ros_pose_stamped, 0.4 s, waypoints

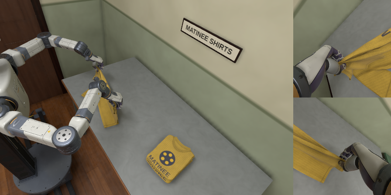R 610 -194 169, -6 0 -100, 100 0 -6, 2, tips 16 40 123, 21 59 125, 4 56 125, -12 52 121, -27 54 109. L 611 197 169, -5 -1 -100, -100 0 5, 4, tips 17 -40 122, 21 -59 125, 4 -58 124, -13 -56 122, -28 -57 109. Base. Camera 391 -936 1026, 36 60 -71, 89 -44 8
right_pose: {position: {x: 0.6098, y: -0.1941, z: 0.1685}, orientation: {x: -0.705, y: -0.709, z: 0.020, w: 0.020}}
right_gripper: {position: 0.0016}
right_thumb: {thumb_x: 0.0157, thumb_y: 0.0405, thumb_z: 0.1232}
right_index: {index_x: 0.0205, index_y: 0.0587, index_z: 0.1251}
right_middle: {middle_x: 0.0038, middle_y: 0.0555, middle_z: 0.1253}
right_ring: {ring_x: -0.0122, ring_y: 0.0519, ring_z: 0.1214}
right_little: {little_x: -0.0272, little_y: 0.0535, little_z: 0.1090}
left_pose: {position: {x: 0.6112, y: 0.1967, z: 0.1687}, orientation: {x: 0.708, y: -0.706, z: -0.015, w: 0.021}}
left_gripper: {position: 0.0037}
left_thumb: {thumb_x: 0.0166, thumb_y: -0.0401, thumb_z: 0.1223}
left_index: {index_x: 0.0209, index_y: -0.0592, index_z: 0.1247}
left_middle: {middle_x: 0.0040, middle_y: -0.0585, middle_z: 0.1243}
left_ring: {ring_x: -0.0126, ring_y: -0.0556, ring_z: 0.1217}
left_little: {little_x: -0.0279, little_y: -0.0566, little_z: 0.1091}
base: {forward: 0.0000, left: 0.0000, turn_left: 0.000}

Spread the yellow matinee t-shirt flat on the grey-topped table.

right_pose: {position: {x: 0.6561, y: -0.1946, z: 0.1218}, orientation: {x: -0.707, y: -0.705, z: 0.032, w: 0.031}}
right_gripper: {position: 0.0000}
right_thumb: {thumb_x: 0.0168, thumb_y: 0.0516, thumb_z: 0.1192}
right_index: {index_x: 0.0202, index_y: 0.0509, index_z: 0.1223}
right_middle: {middle_x: 0.0041, middle_y: 0.0512, middle_z: 0.1234}
right_ring: {ring_x: -0.0122, ring_y: 0.0518, ring_z: 0.1214}
right_little: {little_x: -0.0271, little_y: 0.0535, little_z: 0.1090}
left_pose: {position: {x: 0.6578, y: 0.1970, z: 0.1224}, orientation: {x: 0.707, y: -0.706, z: -0.026, w: 0.032}}
left_gripper: {position: 0.0000}
left_thumb: {thumb_x: 0.0164, thumb_y: -0.0474, thumb_z: 0.1197}
left_index: {index_x: 0.0206, index_y: -0.0533, index_z: 0.1227}
left_middle: {middle_x: 0.0041, middle_y: -0.0565, middle_z: 0.1235}
left_ring: {ring_x: -0.0125, ring_y: -0.0550, ring_z: 0.1215}
left_little: {little_x: -0.0279, little_y: -0.0572, little_z: 0.1091}
base: {forward: 0.0000, left: 0.0001, turn_left: 0.000}
